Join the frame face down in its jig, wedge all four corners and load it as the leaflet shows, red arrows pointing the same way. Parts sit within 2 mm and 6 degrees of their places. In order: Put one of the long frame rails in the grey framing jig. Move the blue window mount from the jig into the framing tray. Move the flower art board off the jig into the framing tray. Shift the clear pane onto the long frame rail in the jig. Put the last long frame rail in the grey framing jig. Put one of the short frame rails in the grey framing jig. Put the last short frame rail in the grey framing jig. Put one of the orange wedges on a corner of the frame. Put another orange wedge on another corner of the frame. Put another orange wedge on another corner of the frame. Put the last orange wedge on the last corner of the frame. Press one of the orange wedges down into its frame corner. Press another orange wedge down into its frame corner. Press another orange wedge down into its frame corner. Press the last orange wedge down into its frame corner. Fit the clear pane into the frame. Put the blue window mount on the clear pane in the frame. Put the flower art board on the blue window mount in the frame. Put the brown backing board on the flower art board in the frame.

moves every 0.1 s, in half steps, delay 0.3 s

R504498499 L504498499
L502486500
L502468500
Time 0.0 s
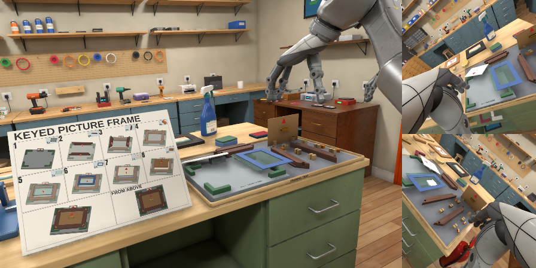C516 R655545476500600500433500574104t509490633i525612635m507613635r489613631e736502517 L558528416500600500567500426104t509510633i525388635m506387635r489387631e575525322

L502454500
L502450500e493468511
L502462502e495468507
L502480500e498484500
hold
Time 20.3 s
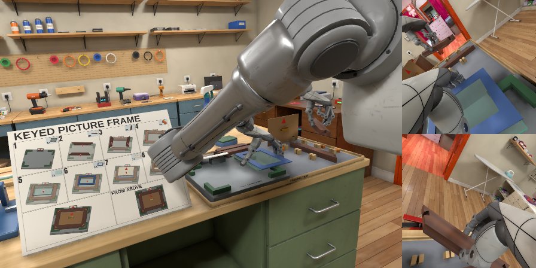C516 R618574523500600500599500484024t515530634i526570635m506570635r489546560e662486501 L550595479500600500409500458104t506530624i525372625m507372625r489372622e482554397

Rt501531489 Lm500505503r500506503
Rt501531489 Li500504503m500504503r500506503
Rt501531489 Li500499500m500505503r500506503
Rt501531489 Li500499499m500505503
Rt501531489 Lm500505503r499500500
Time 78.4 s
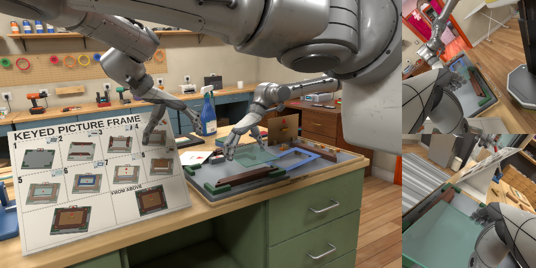C516 R533586474504600492407501463104t508480628i526620631m507619632r489620628e641525498 L478552423500600500410500457104t507524626i525374626m507373626r488373623e450472333

R473506441489494495500t498517504i498484505
R488526469t498517504
R501530490t498517504
R504516499498500500500t498517504
Rt498517504
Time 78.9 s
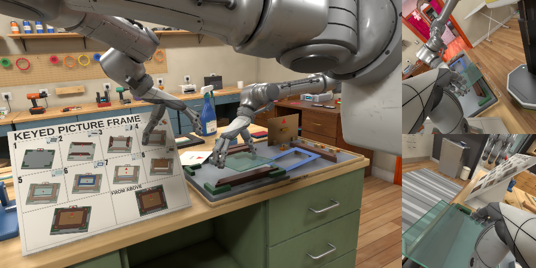C516 R525586457510598482410501457104t508480628i525620631m507619632r489620628e628527496 L478552423500600500410500457104t507524626i525374626m507373626r489373623e450472333

R502498500t498517504
Rt498517504i499484505
R502502500496500501500t498517504
R502510500490502501500t498517504m500493501
R502516500488502500500t498517504
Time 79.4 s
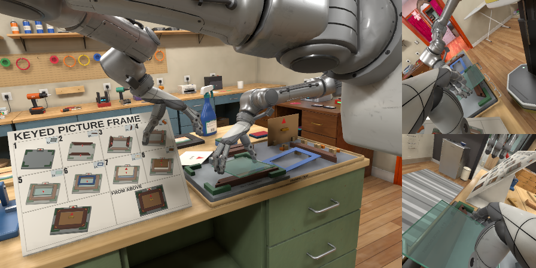C516 R525589457510598481410501457104t508480628i525620631m507619632r489620628e628529495 L478552423500600500410500457104t507524626i525374626m507373626r488373623e450472333

R504516499492502499500t498517504
R502512500t498517504
R502510500t498516504
R504508497t499508503i500492503m500497501r500498501
Rt500501500i500500501m500500501r500500501
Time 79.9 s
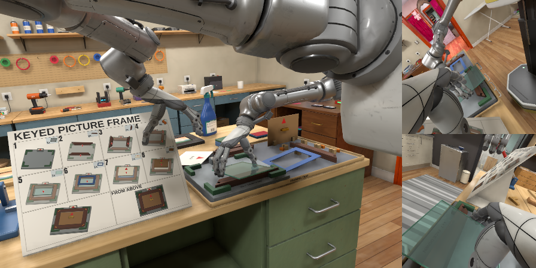C516 R525592457510596474409498458104t508480628i525620631m507619632r489620628e628532494 L478552423500600500410500457104t507524626i525374626m507373626r488373623e450472333

R504500499t500500499i500501500m500501500r500501500
Rt500500499i500500499m500501499r500501499
Rt500499499i500500499m500501498
Rt500499500r500501498
Rt499494499i500505497m500504497r500505496
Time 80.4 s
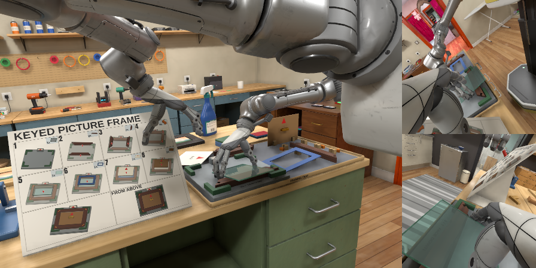C516 R525594457510596474409498458104t508479627i526622631m507621632r489622628e628533493 L478552423500600500410500457104t507524626i525374626m507373626r488373623e450472333

Rt499493498i499507494m500505496r500506496
Rt500496499i499504496r500504497
Rt500501500i499501499
Rt500503501i500499501
Ri500498501
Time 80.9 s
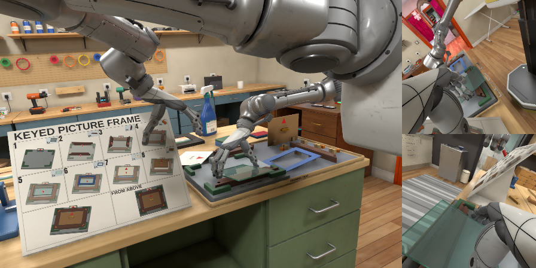C516 R525594457510596474409498458104t507473625i525628625m507626627r489627623e628533493 L478552423500600500410500457104t507524626i525374626m507373626r488373623e450472333

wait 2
R506476501
R513456508
R541462531504500501500
R563480548507500503500e559474518
R552494537
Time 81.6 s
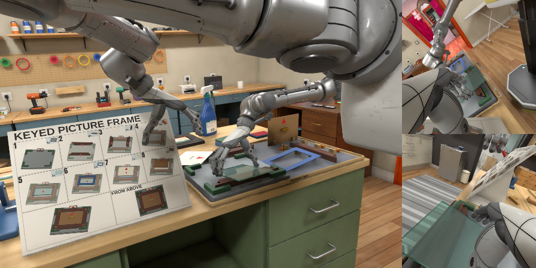C516 R526590458510596474409498458104t507476626i525626626m507626626r489627622e630530495 L478552423500600500410500457104t507524626i525374626m507373626r488373623e450472333

hold
hold
hold
hold
R504498499
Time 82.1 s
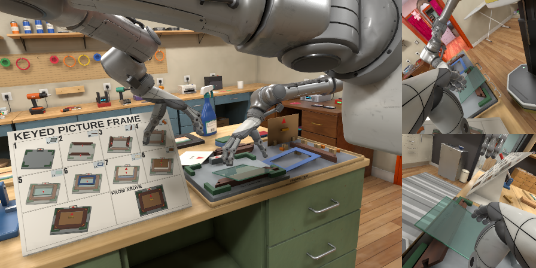C516 R535587465508597477409498458104t507476626i525626626m507626626r489627622e639527497 L478552423500600500410500457104t507524626i525374626m507373626r488373623e450472333

Rt500502501i500498502m500499501r500498501
Rt501506503i501494505m500496503r498481503
Rt501511505i501491507m500491506r498435491
Rt502513506i501488506m500489507r500423463
Rt501510504i500491504m500490505r502445448
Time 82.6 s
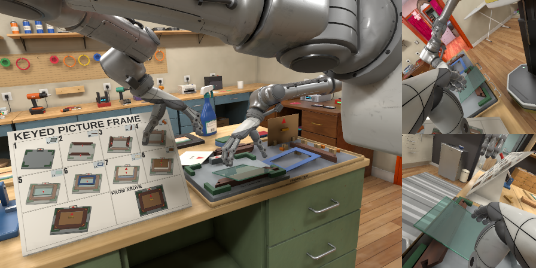C516 R535587465509597477409498458104t507478627i525624628m507625628r488621624e639527497 L478552423500600500410500457104t507524626i525374626m507373626r488373623e450472333

Rt501504502m500495503r502480464
Rm500498501
Rr501500493
R504494499t501504501i500496501m500497500
R506476501t501508501i500492501m500494500r500500496
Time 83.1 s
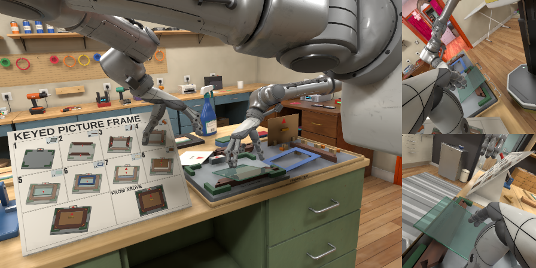C516 R534587465509597477409498458104t509490633i526612635m507613635r489543577e639527497 L478552423500600500410500457104t507524626i525374626m507373626r488373623e450472333

R513460508t502510500i500490500m500491500
R541468531504500501500t502510500i500490500m500490500
R570488553507500503500t502510500i500490500m500490501
R588502564508498503500t502510500i500490500m500489500
R590504568508498503500t502511500i500489500m500489500
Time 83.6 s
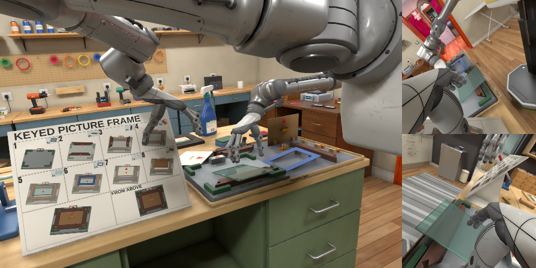C516 R538582468508597478409498458085t510501634i525601635m507604635r489543571e643523499 L478552423500600500410500457104t507524626i525374626m507373626r488373623e450472333

R588506568508500503500t502511500i500489500m500489500
R586506567507500503500t502510500i500490500m500489500e574478494
R586506567508500503500t500503500i500495500m500495500
R587506568508500501500t500502500i500497500m500495500
R588506568508500501500t500499500m500499500
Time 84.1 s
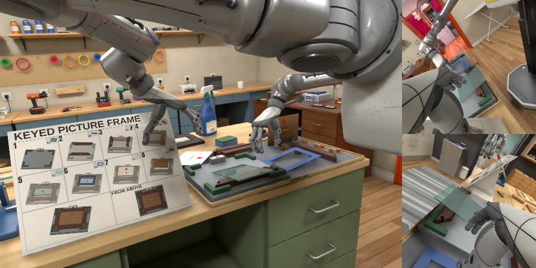C516 R560583486505599485409498458052t513517634i525584636m507586635r489543571e665519498 L478552423500600500410500457104t507524626i525374626m507373626r488373623e450472333

R588506568508500503500t500507499i500495499m500496499r500500499
R588506568508500503500t500502500i500499500m500499500r500500501
R588506566508500501500t500503500i500499500m500498500r501500500e548482483
R586506567508500501500t500499500i500502500m500500501r500500501e542480484
R582506565508500503500t500499500
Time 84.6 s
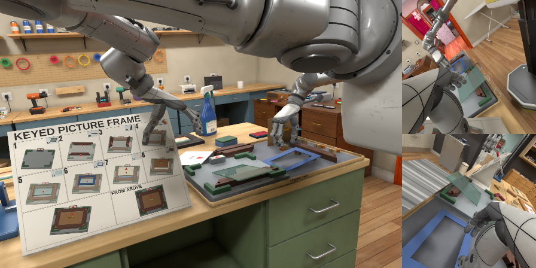C516 R582585504502600493409499458042t514522633i525579635m507581635r489543571e683514493 L478552423500600500410500457104t507524626i525374626m507373626r489373623e450472333

R573504556507500503500
R559504542506500501500
R534500523
R511500507
hold
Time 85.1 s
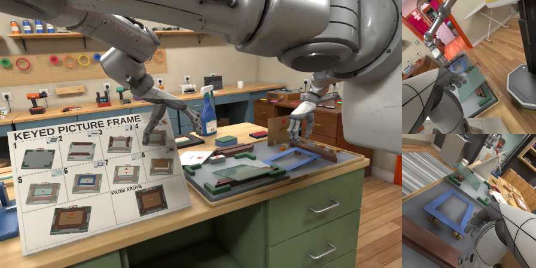C516 R602587520499600499409499458044t514521634i525581635m507581636r489543572e693511489 L478552423500600500410500457104t507524626i525374626m507373626r489373623e450472334

hold
hold
hold
hold
R500498498
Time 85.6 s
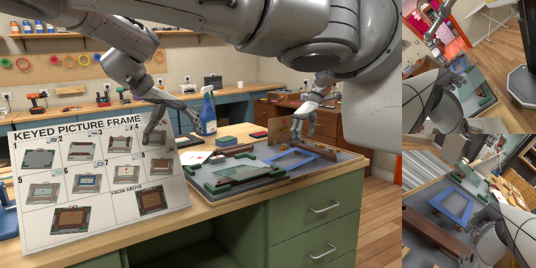C516 R603587522500600500409500458044t514520634i525581635m507581636r489543572e694511489 L478552423500600500410500457104t507524626i525374626m507373626r489373623e450472334

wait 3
R499512496
R499524496
R501532496
R502530498
R502528498
R502524498
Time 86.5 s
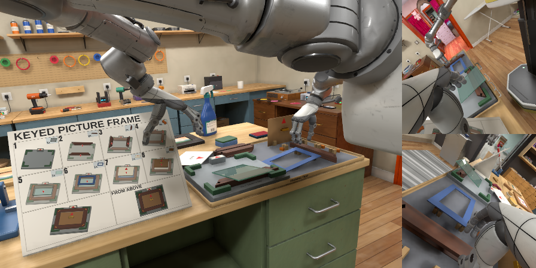C516 R603591521500600500410500457044t514520634i525581635m507581636r489543572e693513489 L478552423500600500410500457104t507524626i525374626m507373626r488373623e450472334

R502514498
hold
hold
Rt500501500i500499500m500497499
Rt501504500i500496500m500494499
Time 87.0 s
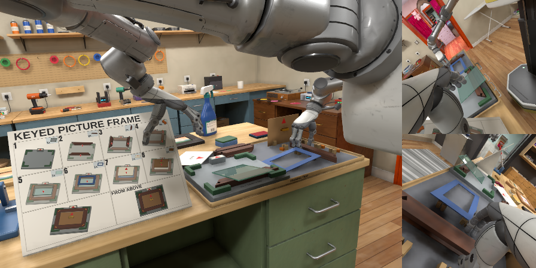C516 R603596521500600500409500458044t514520634i525581635m507581636r489543572e692516488 L478552423500600500410500457104t507524626i525374626m507373626r488373623e450472334

hold
Rt501504500i500496500m500496500
Ri500496500m500496500
Rt500503500i500496500m500496500
Ri500496500m500496500
Rt500503500i500496500m500496500
Rt500503500i500496500m500496500
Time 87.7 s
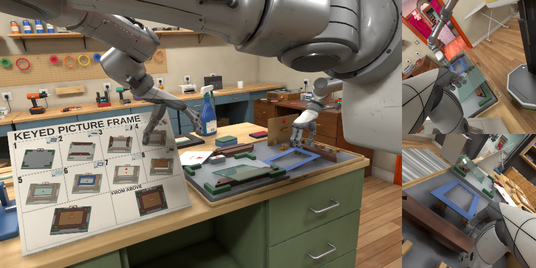C516 R603596521500600500409500458032t514525634i525575635m507573635r489543572e692516488 L478552423500600500410500457104t507524626i525374626m507373626r488373623e450472334

Rt500499500i500496500m500501500
Rt500501500i500501500m500499500
Rt501513498i499496499m500494498r500500498
Rt502525493i499490497m500488496r500500497
Rt503531489i498485495m499485493r500500497
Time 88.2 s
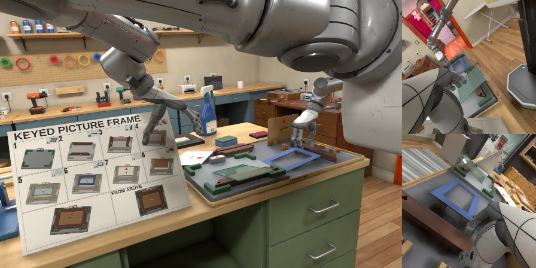C516 R603596521500600500409500458028t514526634i526570635m507571635r489543572e692516488 L478552423500600500410500457104t507524626i525374626m507373626r488373623e450472334

Rt503529489r500500497
Rt503530490i498484495m499484493r500500497
Rt503530490r500500497
Rt503530489r500500497
Rt503530489r500501497
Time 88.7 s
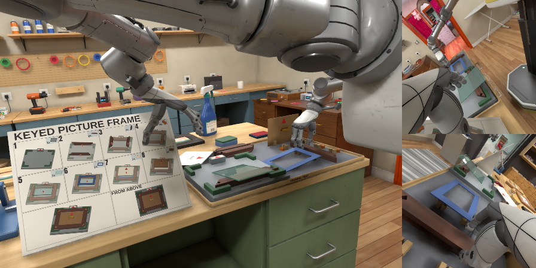C516 R603596521500600500409500458024t515529634i525570635m506569635r489543568e692516488 L478552423500600500410500457104t507524626i525374626m507373626r488373623e450472334

R502496498t503531489i497485495r500501497
R500480498t503531489r500501497e495488507
R498460498t503530489e501474506
R489440493500506500500t503530489r500501498
R476434487500514500500t503530489
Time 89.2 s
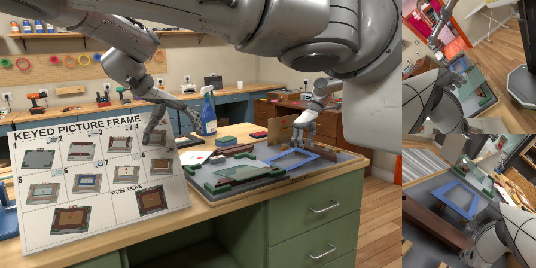C516 R603596521500600500409500458024t515529634i525569635m507569635r489544563e692515489 L478552423500600500410500457104t507524626i525374626m507373626r489373623e450472334

R459452480502524500500t503530489r500502499
R444476476502532500500t503530489
R438490473500538500500t502530490
R435492471500538500500t502530490
R435494469502538500500t502530489
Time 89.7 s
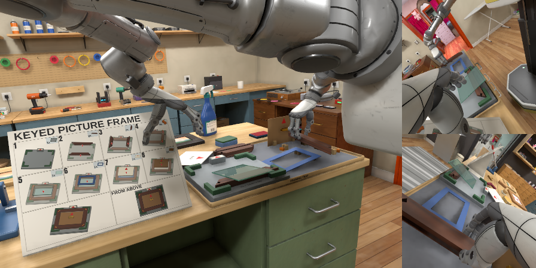C516 R596583519500600501405501469024t515529634i525569635m507569635r489546560e693509489 L478552423500600500410500457104t507524626i525374626m507373626r489373623e450472333

R435494469502538500500t502530489
R435494471502538502500t502530489
R435494471502536502500t502530489m499485494
R435494471502536502500t502530489
R435492471502538500500t502530489
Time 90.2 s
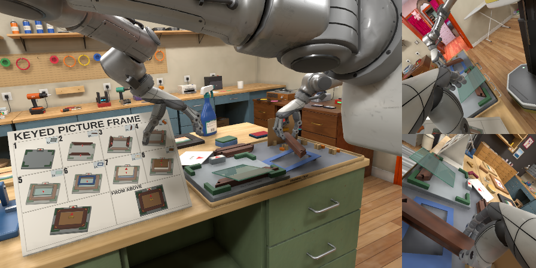C516 R579582511502600501400502503024t515529634i525569635m507569635r489547560e687515492 L478552423500600500410500457104t507524626i525374626m507373626r489373623e450472333

R435492471504538499500t502530489
R435494471504538499500t502530489
R438494473502538500500t502530489
R438494473502538500500t502530489
R436494473502536500500t502530489
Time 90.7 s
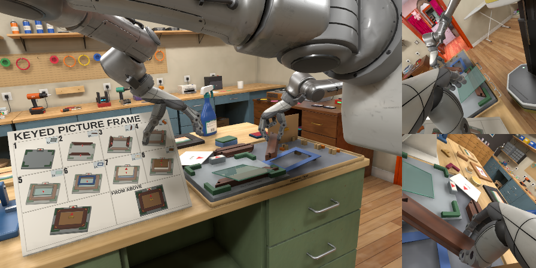C516 R562580504503600502407502536024t515529634i525569635m506569635r489547560e671530493 L478552423500600500410500457104t507524626i525374626m507373626r488373623e450472333

R435494471502536500500t502530489
R437492471502536500500t501530489
R437494471502538500500t501530489e400522490
R438494473504538499500t501530489
R438492473504536499500t501530489
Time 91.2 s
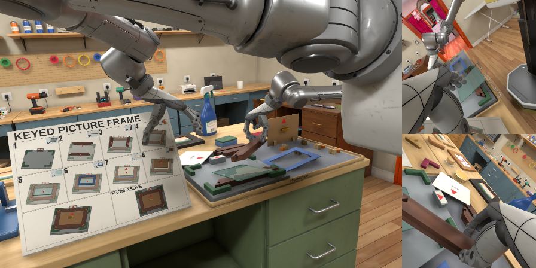C516 R545579498504600502424502565024t515529634i525569635m506569635r489547560e648541491 L478552423500600500410500457104t507524626i525374626m507373626r489373623e450472333

R438494473502536500500t501530489
R442500474502534500500t501530489
R463520481502524500500t501530489
R484536490t501530489e475512483
R499530496500502500500t501530489
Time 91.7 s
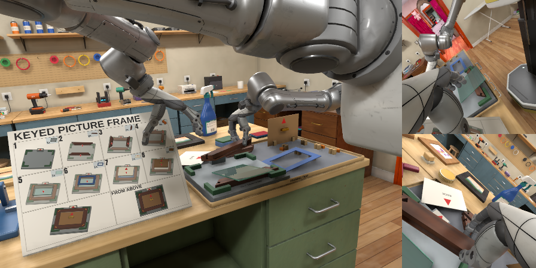C516 R528578491505600502450501587024t515529634i525569635m506569635r489547560e622545485 L478552423500600500410500457104t507524626i525374626m507373626r488373623e450472333

Rt501530489
Rt500530489
Rt500530489
Rt500530489
Rt500530489
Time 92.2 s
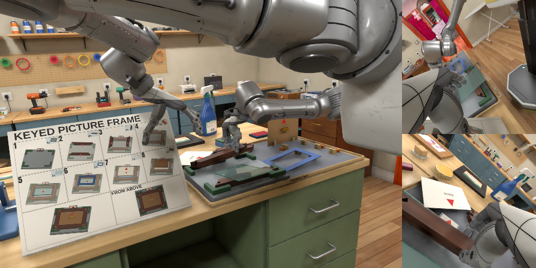C516 R524584489506600503457500590024t515529634i525569635m506569635r489547560e619547483 L478552423500600500410500457104t507524626i525374626m507373626r488373623e450472334

R504498501t500530489
Rt500530489m500485494
R504496501t500530489i499485495
Rt500530489
Rt500530489
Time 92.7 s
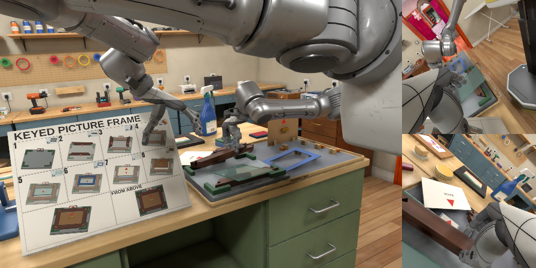C516 R524584489506600503457500590024t515529634i525569635m506569635r489547560e619547483 L478552423500600500410500457104t507524626i525374626m507373626r489373623e450472334

Rt500530489
R502500498500502500500t500530489
R502506498498502500500t500530489
R500508500498502498500t500530489
R500510500498502498500t500530489
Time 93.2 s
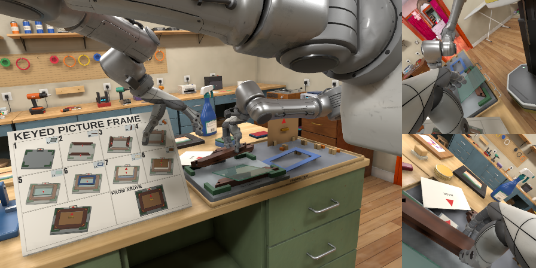C516 R524583489506600503457500590024t515529634i526569635m507569635r489547560e619547483 L478552423500600500410500457104t507524626i525374626m507373626r488373623e450472334

R502510500t500530489
R502510498t500530489
R502508500t500530489
R502508498t500530489
R500506498t500530489
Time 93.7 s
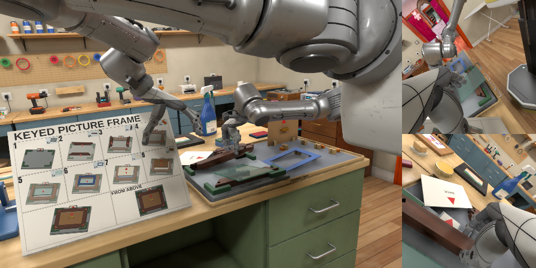C516 R524586489507600501458502591024t515529634i526569635m507569635r489547560e618548482 L478552423500600500410500457104t507524626i525374626m507373626r489373623e450472334

R500504498498500502500t500530489
R502504498497500505500t500530489
R502506500497500507500t500530489
R502508500497500507500t500530489
R502508500499500506500t500530489
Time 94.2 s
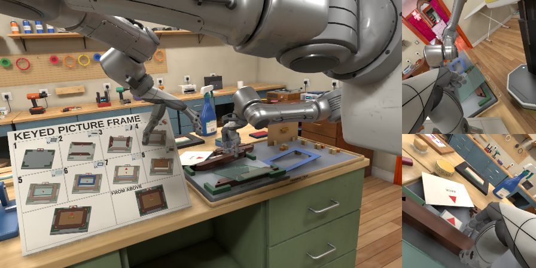C516 R524589489507600500459503591024t515529634i526569635m507569635r489547560e619549481 L478552423500600500410500457104t507524626i525374626m507373626r489373623e450472334

R502508500499500506500t500530489
R502506502499500504500t500530489
R501504504t500530489
Rt500530489
Rt500530489
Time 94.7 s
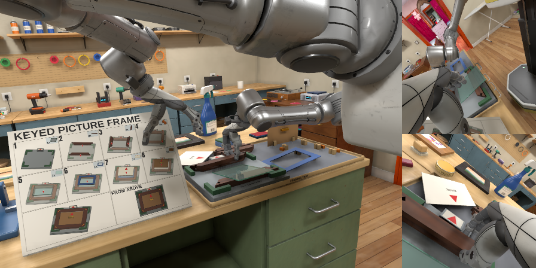C516 R524591489502600498458502591024t515529634i526569635m507569635r489547560e622551481 L478552423500600500410500457104t507524626i525374626m507373626r489373623e450472334

Rt500530489
Rt500530489
Rt500530489
Rt500516496i499493498m500492497
Rt500501500i500499500m500499500
Rt500499500i500501500m500501500
hold
Rt500501500i500501500m500501500
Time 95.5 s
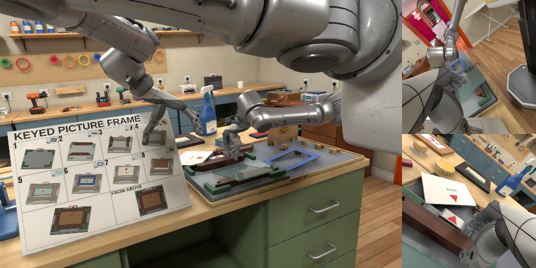C516 R524592490502600498458502591025t515528634i526569635m507569635r489547560e622551481 L478552423500600500410500457104t507524626i525374626m507373626r488373623e450472334

R502498500t500500499i500501500m500501500
Rt500497499i500505500m500505500
Rt499495500i500507500m500507500r500498505
Rt499497500
Rt500500501i499503500r500499506
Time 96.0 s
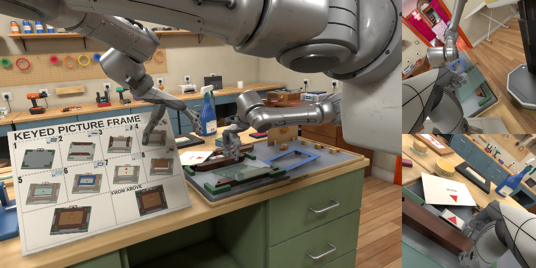C516 R523592490502600498458502591029t514525634i526571635m507571636r489547560e621551481 L478552423500600500410500457104t507524626i525374626m507373626r489373623e450472334

Rr500499506
Rt500502500r500499505
Rr500499504
hold
hold
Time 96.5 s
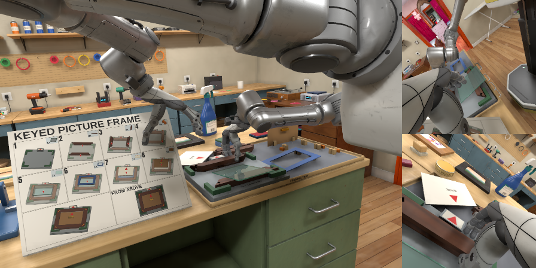C516 R523592490502600498458502591039t514523634i525577635m507578636r489544569e622551481 L478552423500600500410500457104t507524626i525374626m507373626r489373623e450472334

R504474499t499497500i500504500m500503500
R505452503e496478515
R509446523e503468524
R519456548
R529484575500500502500t500499500
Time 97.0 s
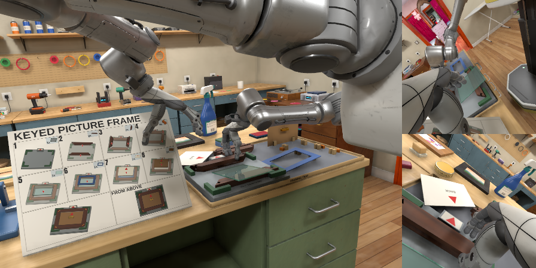C516 R524587490501600498458502591042t514522634i525580635m507580636r489544571e621549482 L478552423500600500410500457104t507524626i525374626m507373626r489373623e450472334

R533512592
R536526596502498502500
R533526592
R529520577e526488510
R522514557502500502500e518488510
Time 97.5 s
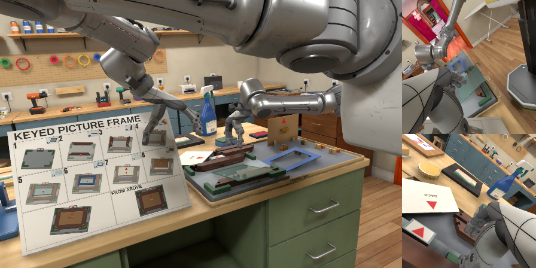C516 R530585510501600499458502591044t514521634i525581635m507581636r489544571e629544488 L478552423500600500410500457104t507524626i525374626m507373626r489373623e450472334

R515508532
hold
R502498500
hold
hold
